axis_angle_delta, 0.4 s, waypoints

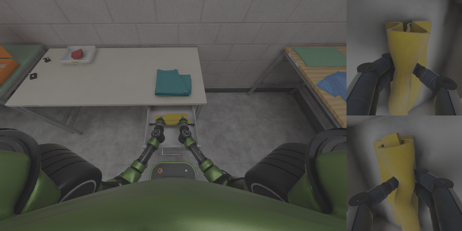R 498 -75 690, 49 0 -87, -87 1 -49, 5, tips 0 -13 144, 12 10 148, -12 8 148. L 499 95 690, 49 0 -87, 87 -1 49, 1, tips 0 12 146, 12 -7 148, -12 -7 148. Base. Head 0 62. Camera 96 0 1575, 47 0 -88, 0 -100 0

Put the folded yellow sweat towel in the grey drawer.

right position: -2.3 0.0 -2.0; rotation: -0.03 1.00 0.02 6.0; gripper: 0.0; thumb: 0.0 3.1 -1.9; index: 0.0 -2.8 -1.6; middle: 0.0 -2.9 -1.7
left position: -2.4 0.0 -2.0; rotation: -0.01 1.00 0.00 6.1; gripper: 0.0; thumb: 0.0 -3.5 -2.2; index: 0.0 2.8 -1.6; middle: 0.0 2.8 -1.6
base: 0.0 0.0 0.0
head: -0.1 0.0
